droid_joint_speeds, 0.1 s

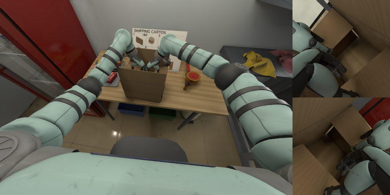R joints 77 23 -64 60 114 -83 -13, 537 1 173, -2 -22 -98, 9 97 -22, 35, tips 14 11 105, 18 60 105, 4 57 105. L joints 59 17 -19 62 101 -124 -20, 547 104 173, 2 22 -98, 9 97 22, 40, tips 13 -6 105, 18 -60 106, 4 -58 105. Torso joints 360. Base. Camera 81 6 617, 53 5 -84, 9 -100 0

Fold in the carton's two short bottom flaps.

[-0.05, 0.08, 0.17, 0.05, 0.13, 0.06, -0.11, 0.62, -0.001, 0.020, -0.001, 0.000, 0.000, 0.000, 0.000, 0.000, 0.000, 0.08, 0.02, 0.05, 0.01, 0.17, -0.03, 0.08, 0.57, -0.004, -0.036, 0.000, 0.000, 0.000, 0.000, 0.000, 0.000, 0.000, 0.000, 0.000, 0.000, 0.00]
